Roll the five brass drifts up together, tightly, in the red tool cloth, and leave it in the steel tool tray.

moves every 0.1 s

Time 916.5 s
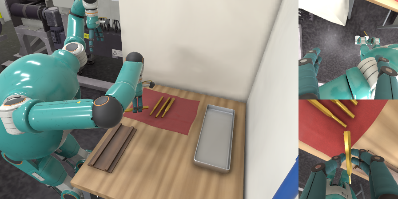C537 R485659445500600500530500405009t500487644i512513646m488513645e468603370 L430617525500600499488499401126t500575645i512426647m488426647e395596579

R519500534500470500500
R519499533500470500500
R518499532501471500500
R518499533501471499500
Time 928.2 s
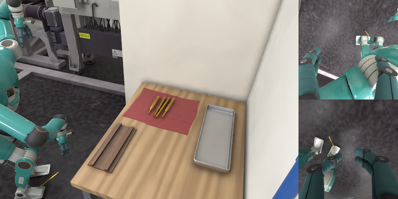C537 R365775480488599492562501421030t500476646i512523647m488523647e377680418 L306639585500600500514500401126t500575645i512426647m488426647e256616626

R501521500e502523500 L500521500e499522498
R500521500e502523500 L500521500e500522499
R500521500e502522500 L502521501500500501500e502520500
R501521500e502522500 L504522501499500502500e504518500
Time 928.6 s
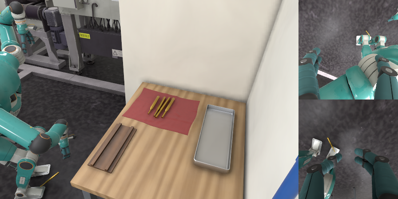C537 R365784480488599492562501421030t500476646i512523647m488523647e377691418 L307649585499600499514500401126t500575645i512426647m488426647e256625625

R501519500e502521500 L505520501499500502500e505517501
R500519500e503521500 L505520501500500502500e506517501
R500521500e503523500 L505522501500500502500e507518501
R500521500e503523500 L505522500500500502500e507519501
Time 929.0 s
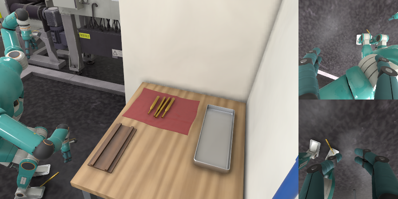C537 R365793479488599492562501421030t500476646i512523647m488523647e378700417 L309658585495600499514499401126t500575645i512426647m488426647e258633626

R501519500e504522500 L505521500500500502500e508518501
R500520500e503523500 L506523501499500503500e508519501
R500520500e504523500 L506523501499500503500e508519501
R501518500e505523500 L506522501500500502500e508519501
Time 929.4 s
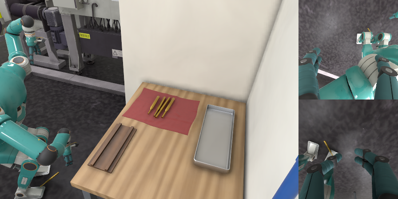C537 R365802480488599492562501421030t500476646i512523647m488523647e380710417 L311668586491600498514499401126t500575645i512426647m488426647e262642626

R501515500e505522499 L505519501500500502500e509519501
R501511500e505517499 L504513501e507515501
Re503508500 L502507500e504508500
R501501500500500499500
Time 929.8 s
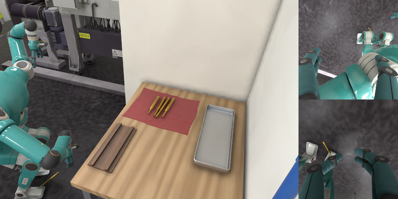C537 R366805480489599492562501421030t500476646i512523647m488523647e382717416 L313673586490599498514499401126t500575645i512426647m488426647e265648626

hold
hold
R499501500
hold
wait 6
